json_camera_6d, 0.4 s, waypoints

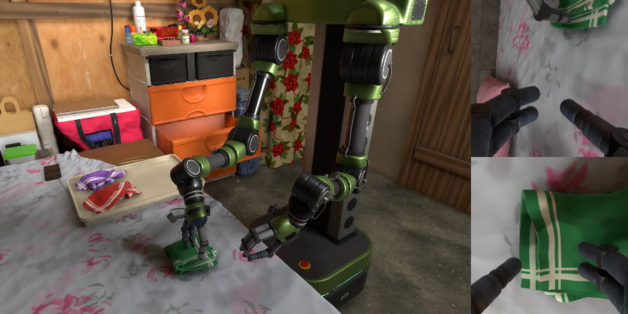R -123 280 991, -4 97 23, -54 -21 81, 56, tips 0 -37 146, 12 36 147, -12 36 146. L 38 256 865, -83 56 1, 45 65 61, 21, tips 0 20 145, 12 -18 147, -12 -18 147. Base. Camera 1192, 0 -91 -41
{"right": {"position": [-0.123, 0.280, 0.991], "rotation": [-0.841, 0.093, -0.533, -0.539, -0.215, 0.814], "gripper": 0.056, "thumb": [0.000, -0.037, 0.146], "index": [0.012, 0.036, 0.147], "middle": [-0.012, 0.036, 0.146]}, "left": {"position": [0.038, 0.256, 0.865], "rotation": [-0.335, -0.510, 0.792, 0.453, 0.650, 0.610], "gripper": 0.021, "thumb": [0.000, 0.020, 0.145], "index": [0.012, -0.018, 0.147], "middle": [-0.012, -0.018, 0.147]}, "base": [0.000, 0.000, 0.000]}

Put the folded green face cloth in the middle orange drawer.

{"right": {"position": [-0.142, 0.218, 0.995], "rotation": [-0.847, 0.129, -0.516, -0.529, -0.107, 0.842], "gripper": 0.056, "thumb": [0.000, -0.037, 0.146], "index": [0.012, 0.037, 0.147], "middle": [-0.012, 0.036, 0.146]}, "left": {"position": [0.038, 0.256, 0.865], "rotation": [-0.336, -0.509, 0.793, 0.453, 0.650, 0.610], "gripper": 0.020, "thumb": [0.000, 0.020, 0.145], "index": [0.012, -0.018, 0.147], "middle": [-0.012, -0.019, 0.146]}, "base": [0.000, 0.000, 0.000]}
